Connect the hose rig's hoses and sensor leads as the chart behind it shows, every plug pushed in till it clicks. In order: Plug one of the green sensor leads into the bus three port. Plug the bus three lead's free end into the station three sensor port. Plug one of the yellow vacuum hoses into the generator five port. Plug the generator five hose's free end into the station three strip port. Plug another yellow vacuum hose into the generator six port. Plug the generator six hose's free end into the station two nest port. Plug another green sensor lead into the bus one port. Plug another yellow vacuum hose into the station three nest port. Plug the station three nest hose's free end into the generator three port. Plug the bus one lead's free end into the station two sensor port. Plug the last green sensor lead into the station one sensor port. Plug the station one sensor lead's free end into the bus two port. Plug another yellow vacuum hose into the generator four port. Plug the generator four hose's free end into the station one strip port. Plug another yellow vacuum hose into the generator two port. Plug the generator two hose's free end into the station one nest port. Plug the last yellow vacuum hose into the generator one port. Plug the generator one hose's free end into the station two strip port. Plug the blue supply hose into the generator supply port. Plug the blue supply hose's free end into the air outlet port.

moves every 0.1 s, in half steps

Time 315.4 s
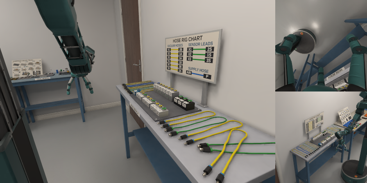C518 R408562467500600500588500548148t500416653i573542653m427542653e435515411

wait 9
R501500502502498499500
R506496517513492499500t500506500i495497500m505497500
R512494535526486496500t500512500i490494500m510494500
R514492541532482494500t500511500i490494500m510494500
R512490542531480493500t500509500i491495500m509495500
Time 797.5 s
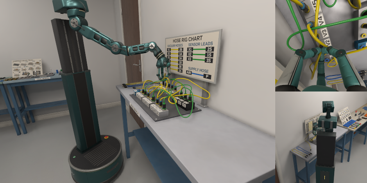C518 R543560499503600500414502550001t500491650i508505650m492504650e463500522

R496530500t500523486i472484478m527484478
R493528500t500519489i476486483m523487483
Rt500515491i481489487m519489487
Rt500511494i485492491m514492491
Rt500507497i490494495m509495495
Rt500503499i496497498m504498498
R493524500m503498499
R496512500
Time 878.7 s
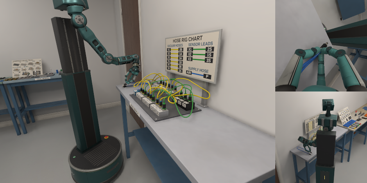C518 R472575564443579477431470565004t500489652i506504649m489506651e434521559

R500482500
hold
hold
hold
R510490501503494493500
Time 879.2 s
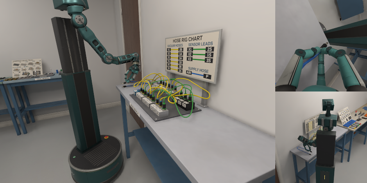C518 R472573564443579477431470565004t500489652i506504649m489506651e434521559

R520478502506490487500
R530466503506486482500
R540456501506486480500
R556440503505492478500i499499500
R568428503506498475500
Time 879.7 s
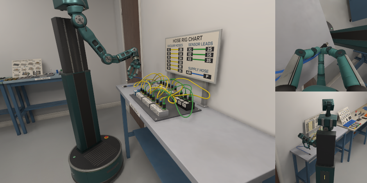C518 R482563565460588476420479557004t500489652i506504649m489506651e434521559

R575422503509504473500
R574422501511510472500t500504498
R575422500512514474500
R573424497514516473500
R563436487514510470500
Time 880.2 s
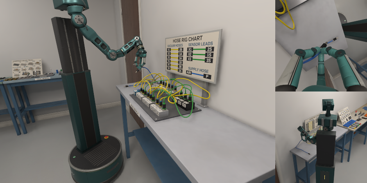C518 R503542565481598488422493562004t500489652i506503650m489506651e445513560

R552452477512504467500
R544464465511502465500
R540472454512502462500
R535484443512502462500
R531492436510500463500
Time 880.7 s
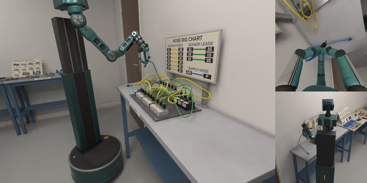C518 R516533556514599499425511565004t500489652i506503650m489506651e443516553

R529496430511500465500
R528498428511502465500
R529500425511502465500
R530500423510500463500
R531498424509502466500
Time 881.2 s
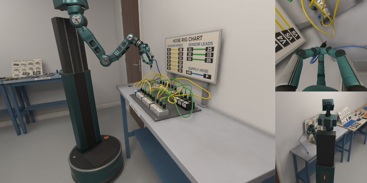C518 R525532536545589509431528567004t500489652i506504650m489506651e433524540

R528498428508502471500
R529498433504500481500
R526500436504500488500
R524498445
R519498455
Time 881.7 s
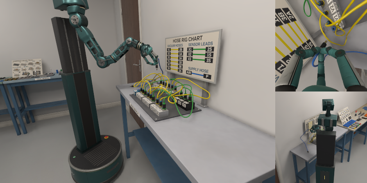C518 R532532520558580513437535569004t500489652i506504650m489506651e431525532

R510498475
hold
R500500500499502498500
hold
hold
